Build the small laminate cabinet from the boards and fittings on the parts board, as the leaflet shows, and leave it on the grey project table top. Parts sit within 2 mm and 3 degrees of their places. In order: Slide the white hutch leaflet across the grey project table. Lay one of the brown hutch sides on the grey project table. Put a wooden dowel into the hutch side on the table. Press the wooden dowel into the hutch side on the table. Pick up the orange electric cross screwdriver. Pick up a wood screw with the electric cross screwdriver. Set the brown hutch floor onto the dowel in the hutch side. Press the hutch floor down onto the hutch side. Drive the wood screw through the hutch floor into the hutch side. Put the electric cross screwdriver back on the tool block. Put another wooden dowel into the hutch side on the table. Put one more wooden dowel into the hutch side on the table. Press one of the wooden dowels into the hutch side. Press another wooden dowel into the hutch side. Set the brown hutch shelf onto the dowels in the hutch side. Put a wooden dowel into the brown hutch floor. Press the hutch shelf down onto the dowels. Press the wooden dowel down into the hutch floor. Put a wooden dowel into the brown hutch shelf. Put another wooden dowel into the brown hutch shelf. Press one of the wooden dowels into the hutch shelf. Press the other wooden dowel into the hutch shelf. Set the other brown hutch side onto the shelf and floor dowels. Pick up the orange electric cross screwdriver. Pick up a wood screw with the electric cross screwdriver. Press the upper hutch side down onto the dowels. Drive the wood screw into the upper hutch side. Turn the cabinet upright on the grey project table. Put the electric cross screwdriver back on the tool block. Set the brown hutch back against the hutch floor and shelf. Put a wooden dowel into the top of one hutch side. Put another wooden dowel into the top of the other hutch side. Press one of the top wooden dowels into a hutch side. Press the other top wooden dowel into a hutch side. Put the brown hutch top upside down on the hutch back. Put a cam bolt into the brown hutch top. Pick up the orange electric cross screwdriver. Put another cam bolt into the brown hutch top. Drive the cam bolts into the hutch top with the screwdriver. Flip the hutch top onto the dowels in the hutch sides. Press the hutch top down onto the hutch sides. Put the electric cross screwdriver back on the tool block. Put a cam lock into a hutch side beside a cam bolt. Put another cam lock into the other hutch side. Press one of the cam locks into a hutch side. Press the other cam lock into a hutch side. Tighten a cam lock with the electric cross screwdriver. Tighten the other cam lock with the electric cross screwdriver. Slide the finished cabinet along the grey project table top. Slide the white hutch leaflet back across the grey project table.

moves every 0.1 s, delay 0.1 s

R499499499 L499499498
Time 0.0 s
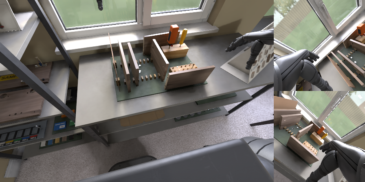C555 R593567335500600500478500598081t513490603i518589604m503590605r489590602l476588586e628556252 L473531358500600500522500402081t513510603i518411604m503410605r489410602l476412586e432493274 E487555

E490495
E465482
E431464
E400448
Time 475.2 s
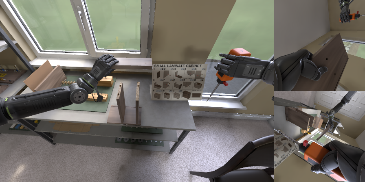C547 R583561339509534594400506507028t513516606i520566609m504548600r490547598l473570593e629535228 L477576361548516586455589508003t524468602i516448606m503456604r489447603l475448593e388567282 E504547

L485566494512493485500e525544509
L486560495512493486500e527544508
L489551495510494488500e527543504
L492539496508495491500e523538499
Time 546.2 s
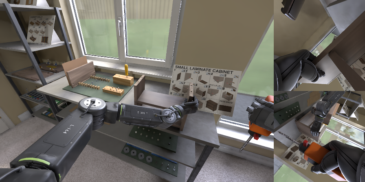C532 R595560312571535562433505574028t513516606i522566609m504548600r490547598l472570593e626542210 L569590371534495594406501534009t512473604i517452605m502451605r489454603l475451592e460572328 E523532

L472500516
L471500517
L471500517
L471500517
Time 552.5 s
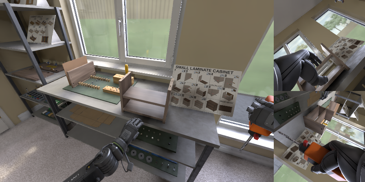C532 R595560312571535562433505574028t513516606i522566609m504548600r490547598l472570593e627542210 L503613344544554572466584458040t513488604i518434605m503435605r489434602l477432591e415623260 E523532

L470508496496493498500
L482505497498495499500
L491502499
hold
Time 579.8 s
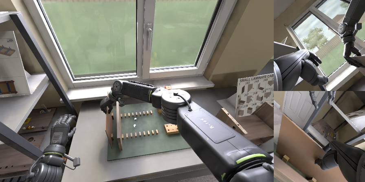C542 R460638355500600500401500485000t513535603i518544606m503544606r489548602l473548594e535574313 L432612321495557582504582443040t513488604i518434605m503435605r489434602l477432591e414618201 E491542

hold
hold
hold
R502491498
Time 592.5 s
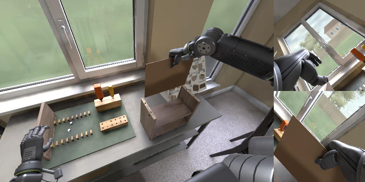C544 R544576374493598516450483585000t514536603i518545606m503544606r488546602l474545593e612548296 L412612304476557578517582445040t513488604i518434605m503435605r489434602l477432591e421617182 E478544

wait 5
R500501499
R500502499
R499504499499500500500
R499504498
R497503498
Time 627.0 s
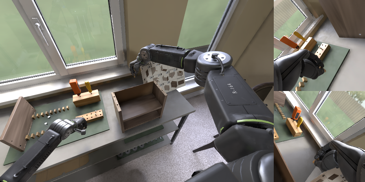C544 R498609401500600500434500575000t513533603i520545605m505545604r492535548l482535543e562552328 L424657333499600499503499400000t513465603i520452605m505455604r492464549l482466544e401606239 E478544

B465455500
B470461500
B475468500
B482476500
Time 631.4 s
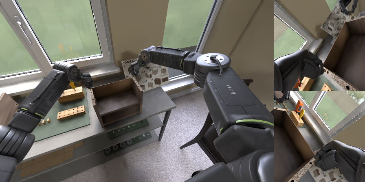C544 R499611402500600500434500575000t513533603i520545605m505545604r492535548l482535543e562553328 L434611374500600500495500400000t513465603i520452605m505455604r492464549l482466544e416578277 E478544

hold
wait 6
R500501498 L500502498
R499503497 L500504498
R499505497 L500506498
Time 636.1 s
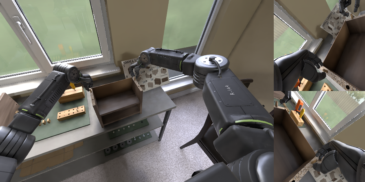C544 R499612402500600500434500575018t513524604i520555605m505555605r492533556l482533550e562554328 L433611373500600500495500400018t513476604i520445605m505445605r492466555l482467550e416578277 E478544

L459492470
R499496498 L452497465
L449499463e464505467
L448500463e465502466
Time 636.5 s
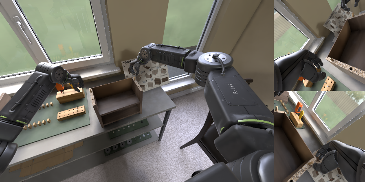C544 R499608402500600500434500575018t513524604i520555605m505555605r492533556l482533550e563552328 L422608365500600501495501400018t513476604i520445605m505445605r492466555l482467550e406580270 E478544

L448500463
L449500463
L450500463
L454499466
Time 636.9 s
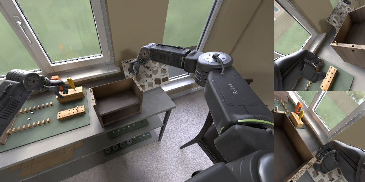C544 R499607402500600500434500575018t513524604i520555605m505555605r492533556l482533550e563552328 L405608354500600501495501400018t513476604i520445605m505445605r492466555l482467550e394581257 E478544

L461500471
L470499478
L479499484
L488499490
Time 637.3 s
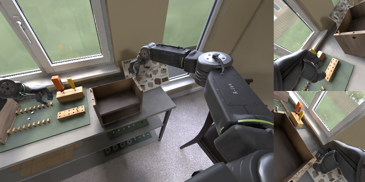C544 R499607402500600500434500575018t513524604i520555605m505555605r492533556l482533550e563552328 L391608344500600500495500400018t513476604i520445605m505445605r492466555l482467550e388581248 E478544

L494500494
hold
hold
hold
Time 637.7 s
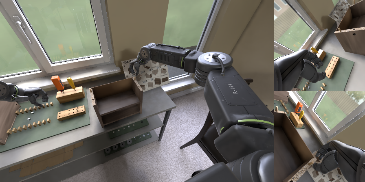C544 R499607402500600500434500575018t513524604i520555605m505555605r492533556l482533550e563552328 L387608342500600500495500400018t513476604i520445605m505445605r492466555l482467550e387580245 E478544

hold
hold
L501499499
L502499500
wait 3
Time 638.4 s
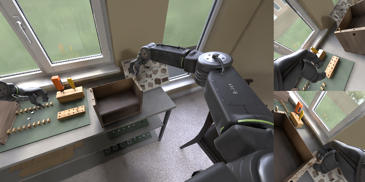C544 R499607402500600500434500575018t513524604i520555605m505555605r492533556l482533550e563552328 L387608342500600500495500400018t513476604i520445605m505445605r492466555l482467550e387580246 E478544

hold
Rt503501500i501504501
Rt522511498i502517502m500511503r500500504l500499501
Rt538527488i503543493m500534503r499506526l499500513
Rt538541474i502552483m499558491r495539544l493516533
Rt518547464i500541479m499554483r495583524l486552531
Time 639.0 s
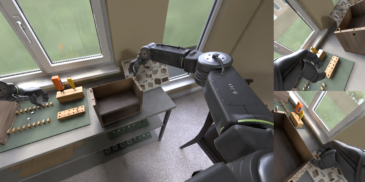C544 R499607402500600500434500575026t535534602i522575606m505569609r491533564l482532554e563552328 L388608342500600500495500400018t513476604i520445605m505445605r492466555l482467550e387580246 E478544

Rt496540468i499523483m499537479r495575502l482567507
Rt492522481l490551488
Rt495506496i499501500m499505495l497521487
Rt499493506i495481515m499483511r500495503l501504496
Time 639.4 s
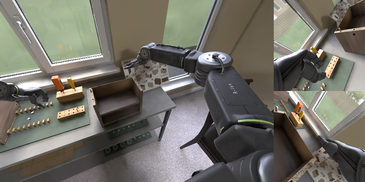C544 R499607402500600500434500575025t552585563i522618584m504626589r486614590l465597578e563552328 L388608342500600500495500400018t513476604i520445605m505445605r492466555l482467550e387580246 E478544

Rt494482511i492454524m499442516r501464513l502483510
Rt484471510i494434517m501418489r504429497l509449509
Rt474465501i498443505m502434464r505431466l514436484
Rt475470496m503470464r504459459l511454467
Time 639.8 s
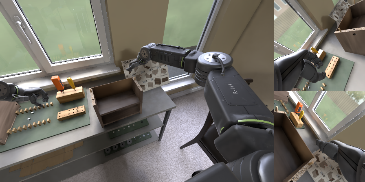C544 R499607402500600500434500575000t543569574i514575608m502567602r487574600l470578586e563552328 L388608342500600500495500400018t513476604i520445605m505445605r492466555l482467550e387580246 E478544

Rt484482495l508484472
Rt494492497i500495499m500498494l503498486
Rt497498497i500497499m500500495r500500495l501500494
R501500499502500502500t499499499
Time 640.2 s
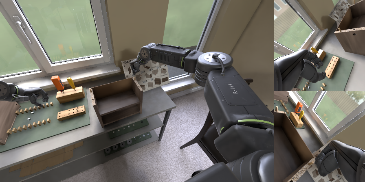C544 R499607402500600500434500575000t520539571i514542605m505537566r491533560l481532553e563552328 L388608342500600500495500400018t513476604i520445605m505445605r492466555l482467550e387580246 E478544

R502502499507500506500t499499499i500499500e511501499
R503503499510500509500t498499498
R504504498510500510500t499499499
R503503498509500508500t499500499
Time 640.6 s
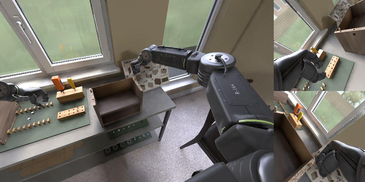C544 R499608402495600506434493575000t519538569i514541605m505537562r491534556l481532550e566553327 L388608342500600500495500400018t513476604i520445605m505445605r492466555l482467550e387581246 E478544

R502503498506500506500
R501501498504499504500
R501500498
R501499498502500501500
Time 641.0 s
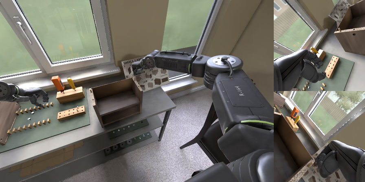C544 R499610402488598514435482573000t518537568i514540605m505537562r491534556l481532550e571554326 L387608342500600500495500400018t513476604i520445605m505445605r492466555l482467550e387581246 E478544

hold
hold
hold
hold
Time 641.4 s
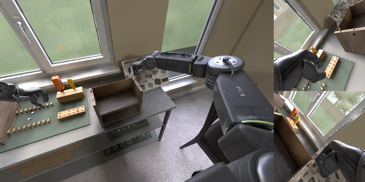C544 R500610402487598515435480573000t518537568i514540605m505537562r491534556l481532550e571554326 L388608342500600500495500400018t513476604i520445605m505445605r492466555l482467550e387581246 E478544

R500503499
R499507499499500501500
R499511498
R499512498
R500511498
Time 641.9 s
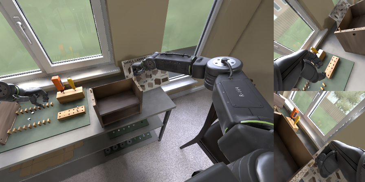C544 R499612402486598515435480573000t518537568i514540605m505537562r491534556l481532550e571556326 L387608342500600500495500400018t513476604i520445605m505445605r492466555l482467550e387581246 E478544

R501511498
R501512498
R501514498i500501500
R500516499
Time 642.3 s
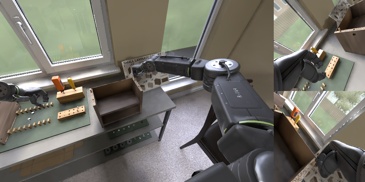C544 R499615403486598515435479573000t518537568i515540604m505537562r491534556l481532550e570557327 L387608342500600500495500400018t513476604i520445605m505445605r492466555l482467550e387581246 E478544

R501518499
R501521499i500502501
R501523499
R501525499
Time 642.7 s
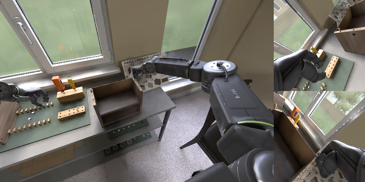C544 R499617403485598516435478573000t518537568i515539604m505537562r491534556l481532550e570559328 L387608342500600500495500400018t513476604i520445605m505445605r492466555l482467550e387581247 E478544

R502526499
R502526499
R502524499i499503501
hold
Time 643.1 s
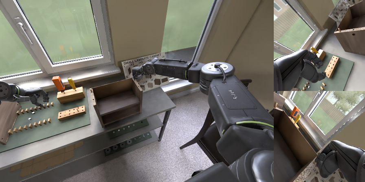C544 R499618404485597516435478573000t518537568i515539604m505537562r491534556l481532550e569561329 L387608343500600500495500400018t513476604i520445605m505445605r492466555l482467550e387581248 E478544

hold
Ri499504501
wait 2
R502503499e500495501
R500485498e503484500
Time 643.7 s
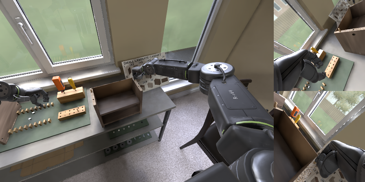C544 R499618404484597516435478573000t518537568i515539604m505537562r491534556l481532550e569561329 L387608343500600500495500400018t513476604i520445605m505445605r492466555l482467550e387581249 E478544

R490475494e501482501
R476470488i499504501e493481503
R461476479i500502501e484485504
R450486473i500501500
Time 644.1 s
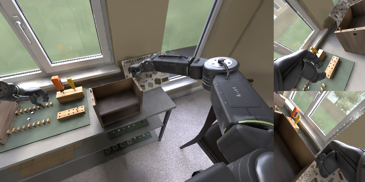C545 R496612401486598514435480573000t518537568i514540605m505537562r491534556l481532550e569555326 L387608342500600500495500400018t513476604i520445605m505445605r492466555l482467550e387580245 E478544

R444495472i500499500 L500499497
R442500473i500499500
R441500474
R441500473501500500500e458501503
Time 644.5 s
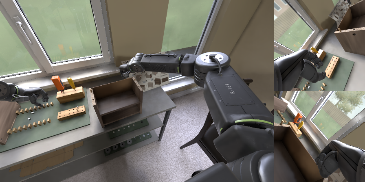C544 R479609394486598514435480573000t518537568i514541605m505537562r491534556l481532550e561553329 L387608342500600500495500400018t513476604i520445605m505445605r492466555l482467550e387580246 E478544

R442499472e455501502
R442499472e453500500
R442499472
R443500473
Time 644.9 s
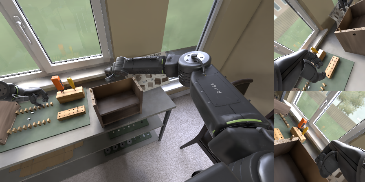C544 R459609385487598515435480573000t518537568i515540605m505537562r491534556l481532550e547553329 L388608342500600500495500400018t513476604i520445605m505445605r492466555l482467550e387580246 E478544

R448500475
R456500479
R467499483
R477499488
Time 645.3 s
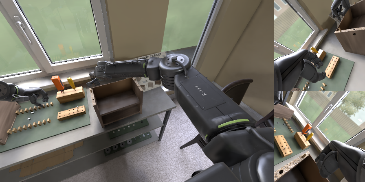C544 R441610377487598515435480573000t518537568i515540605m505537562r491534556l481532550e532554328 L388608342500600500495500400018t513476604i520445605m505445605r492466555l482467550e387580246 E478544

R487499492
R494499496
hold
hold
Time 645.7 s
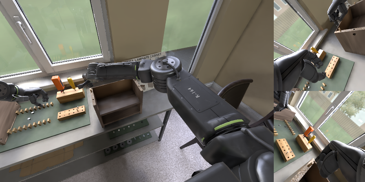C544 R434609374487598515435480573000t518537568i515540605m505537562r491534556l481532550e526555326 L388608342500600500495500400018t513476604i520445605m505445605r492466555l482467550e387580246 E478544

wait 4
R503499499
hold
hold
hold
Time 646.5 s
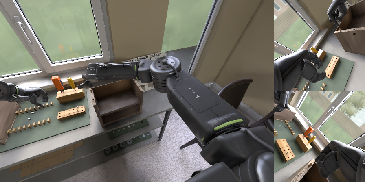C544 R434609374486598515435480573000t518537568i515540605m505537562r491534556l481532550e526555326 L388608342500600500495500400018t513476604i520445605m505445605r492466555l482467550e387580246 E478544

hold
R503504500
R503508500e496502499
R503511500500499500500e496505499
R502511500
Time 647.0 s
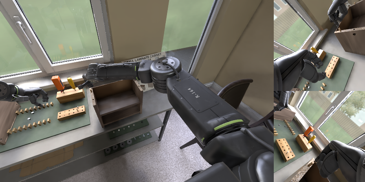C544 R435611374487598515435480573000t518537568i515540605m505537562r491534556l481532550e526556326 L388608342500600500495500400018t513476604i520445605m505445605r492466555l482467550e387580246 E478544

R502511499
R501511499500500500500
R501511498
R502513498
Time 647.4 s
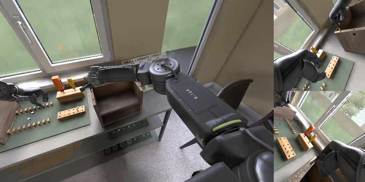C544 R435614375486598515434480573000t518537568i515540604m505537562r491534556l481532550e526557326 L388608342500600500495500400018t513476604i520445605m505445605r492466555l482467550e387580246 E478544

R502516499
R501519499
R501521500
R501523499
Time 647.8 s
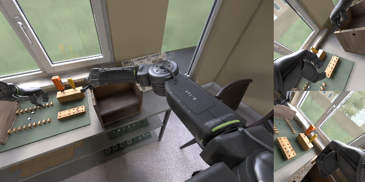C544 R434616375486598516434479572000t518537568i514540605m505537562r491534556l481532550e525559327 L387608342500600500495500400018t513476604i520445605m505445605r492466555l482467550e387581247 E478544

R502525499
R502526499
R501525500
R501523500
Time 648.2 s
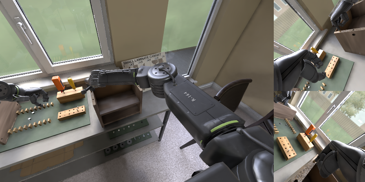C544 R434618376485598516435478572000t518537568i514541605m505537562r491534556l481532550e524561327 L387608343500600500495500400018t513476604i520445605m505445605r492466555l482467550e387581248 E478544

hold
Ri500501500
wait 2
R502508499i500502501
R502495499e500492502
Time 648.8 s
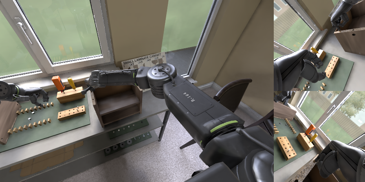C544 R434618376485598516435478572000t518537568i515539604m505537562r491534556l481532550e523561327 L387608343500600500495500400018t513476604i520445605m505445605r492466555l482467550e387581248 E478544

R501485500
R501477500
R502475498i499500500
R503479496500500500500i500499500
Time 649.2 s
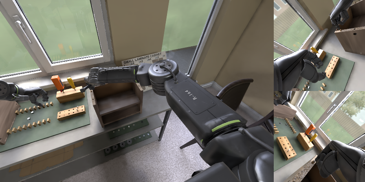C545 R435614375487598515434480573000t518537568i515541605m505537562r491534556l481532550e526557325 L388608342500600500495500400018t513476604i520445605m505445605r492466555l482467550e388580246 E478544

R503487497
R502493499
hold
hold
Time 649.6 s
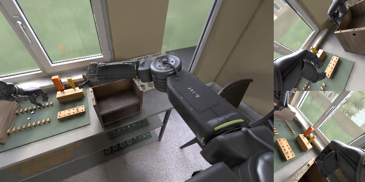C544 R435609375487598515434480573000t518537568i515540605m505537562r491534556l481532550e526555326 L388607342500600500495500400018t513476604i520445605m505445605r492466555l482467550e387580246 E478544

hold
hold
R523497497
R545496496e544492511
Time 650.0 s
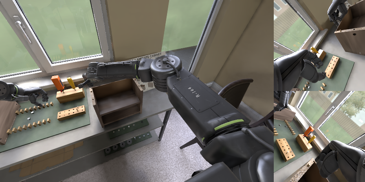C544 R435609374487598515434480573000t518537568i515540605m505537562r491534556l481532550e526554326 L388607342500600500495500400018t513476604i520445605m505445605r492466555l482467550e387580246 E478544

R563494495e563487511
R569493494
R570494493
R569494493
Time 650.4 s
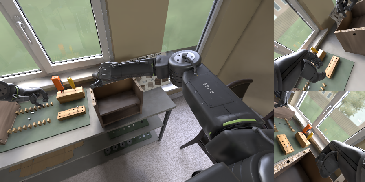C544 R451608373486598516435479573000t518537568i515540605m505537562r491534556l481532550e544551329 L388608342500600500495500400018t513476604i520445605m505445605r492466555l482467550e387580246 E478544

R568494493
R567494493e561494489
R562494493e556493486
R554495494e545494486
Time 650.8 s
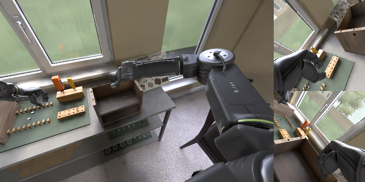C544 R473606371486598516435479573000t518537568i515540605m505537562r491534556l481532550e566550328 L388608342500600500495500400018t513476604i520445605m505445605r492466555l482467550e387580246 E478544

R541496495e533496488
R529498496
R517498497
R509499498
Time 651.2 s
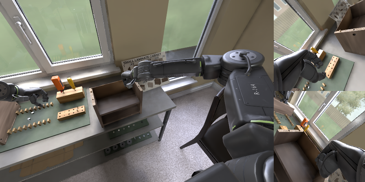C544 R488604370486598515435479573000t518537568i515540605m505537562r491534556l481532550e579548323 L387608342500600500495500400018t513476604i520445605m505445605r492466555l482467550e387580246 E478544

R504499499
hold
hold
hold
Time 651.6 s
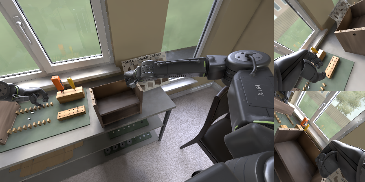C544 R490604370487598515434480573000t518537568i515540605m505537562r491534556l481532550e581548322 L387608342500600500495500400018t513476604i520445605m505445605r492466555l482467550e387580246 E478544

hold
hold
R500500499
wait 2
R500499498 Lt500501501i500498501
Lt499508502i500490502m500495501r500501504l500501501
Lt499520502i499478502m500483502r499500520l501503511
Lt500528499i498474499m499475501r497477542l499492532
Lt501526497i498477497m498474500r498450541l495465539
